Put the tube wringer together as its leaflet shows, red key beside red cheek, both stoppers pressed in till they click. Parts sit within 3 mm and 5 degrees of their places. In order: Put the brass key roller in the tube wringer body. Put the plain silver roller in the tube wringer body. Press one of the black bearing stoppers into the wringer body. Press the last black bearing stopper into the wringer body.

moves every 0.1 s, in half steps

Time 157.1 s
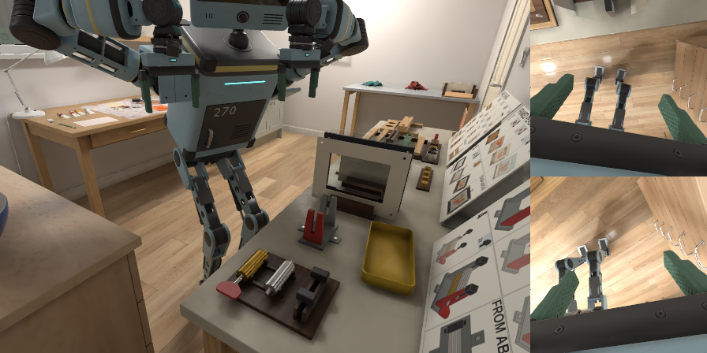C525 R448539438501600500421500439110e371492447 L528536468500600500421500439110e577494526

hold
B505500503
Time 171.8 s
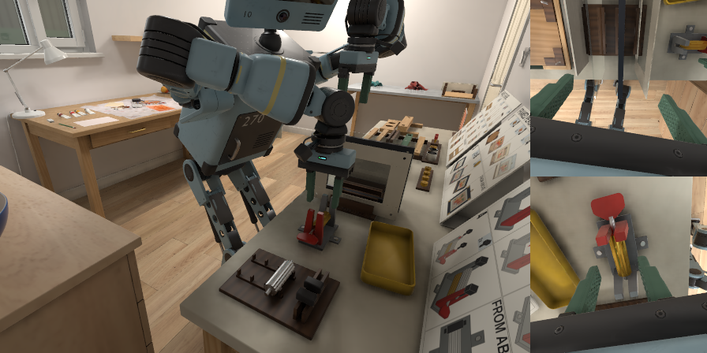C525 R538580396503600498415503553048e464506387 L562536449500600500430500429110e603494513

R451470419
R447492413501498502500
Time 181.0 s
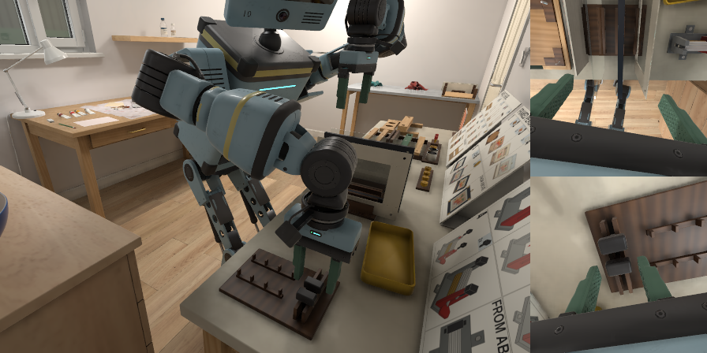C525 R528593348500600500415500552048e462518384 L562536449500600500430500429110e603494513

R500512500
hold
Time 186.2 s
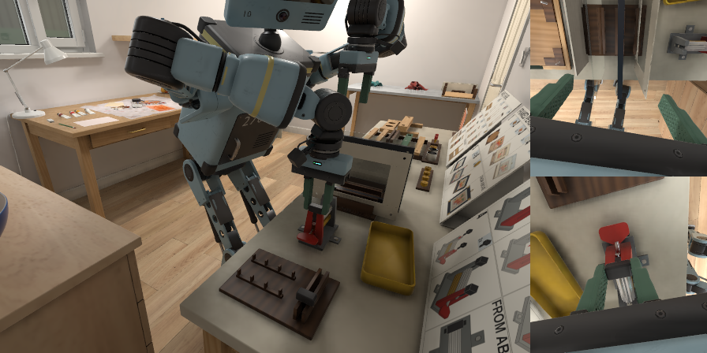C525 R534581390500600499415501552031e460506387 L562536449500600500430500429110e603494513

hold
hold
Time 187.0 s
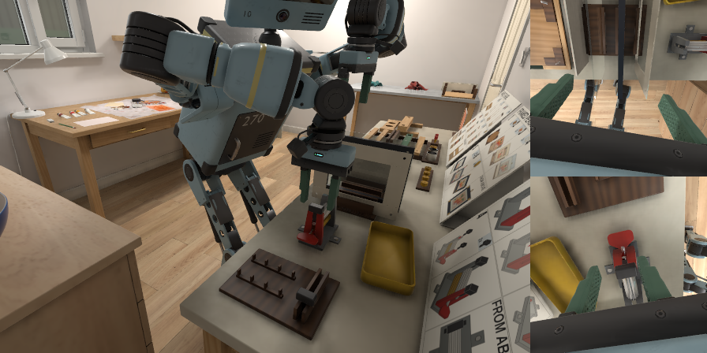C525 R533574385500600500415500552048e458504387 L562536449500600500430500429110e603494513

R480494406e483516495
R479500402e491516495
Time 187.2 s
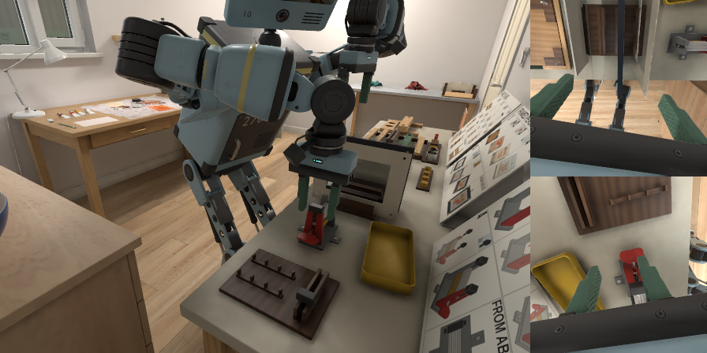C525 R530574373500600501415500552048e456506386 L562536449500600500430500429110e603494513

R478502399
R478502399
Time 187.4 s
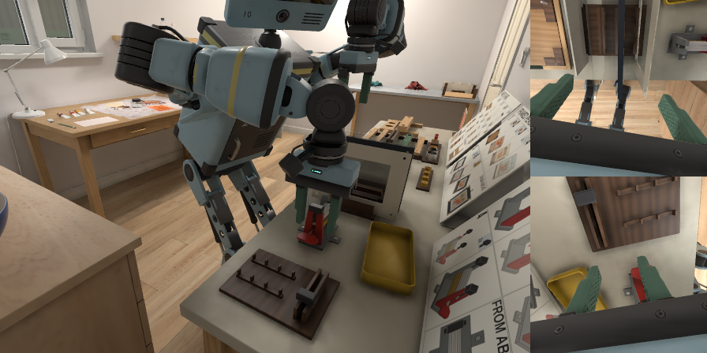C525 R528574362500600501415500552048e456508386 L562536449500600500430500429110e603494513

R477506401
R481520411498500501500
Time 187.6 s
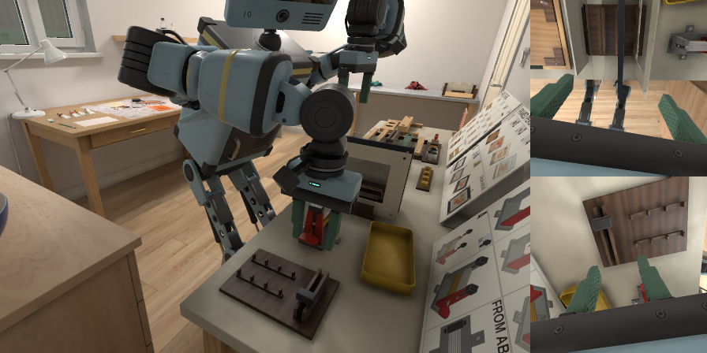C525 R526574351500600501415500552048e457509386 L562536449500600500430500429110e603494513

R483536424
R490546449
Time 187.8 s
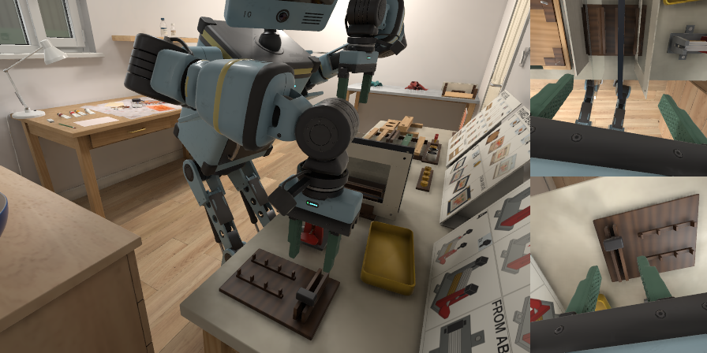C525 R524579344500600501415499552048e460512385 L562536449500600500430500429110e603494513

R495544474
R498532491
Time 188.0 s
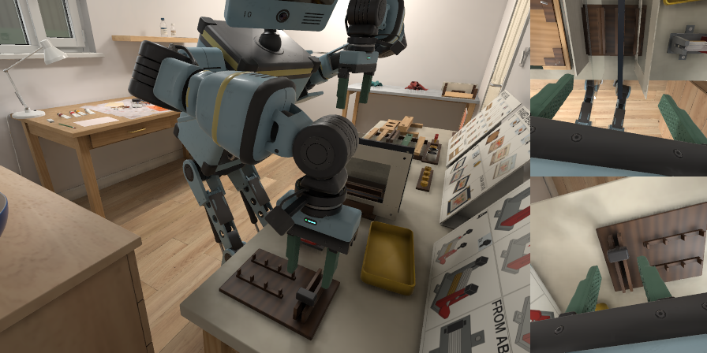C525 R524583342500600500415500552048e461514385 L562536449500600500430500429110e603494513

R501516498
hold
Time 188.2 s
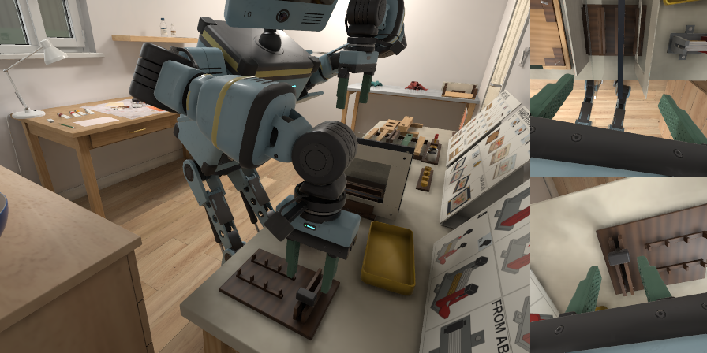C525 R524585342500600500415500552048e461515385 L562536449500600500430500429110e603494513

hold
hold
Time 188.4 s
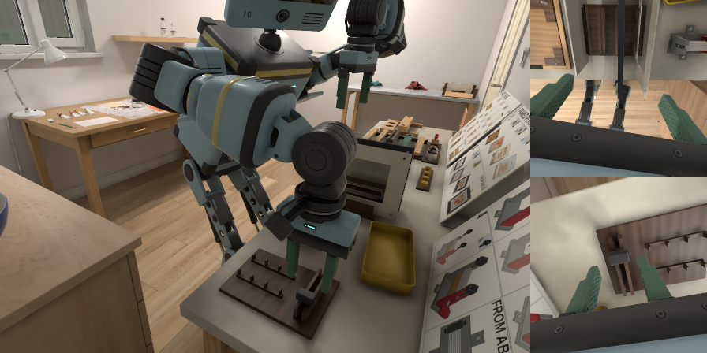C525 R524585342500600500415500552048e462515385 L562536449500600500430500429110e603494513

R500512500e499512498
R500526500
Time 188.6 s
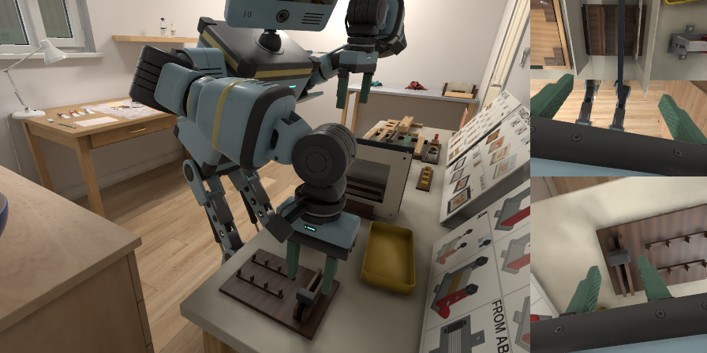C525 R524586342500600500415500552048e461516384 L562536449500600500430500429110e603494513

R499536502
R499536502
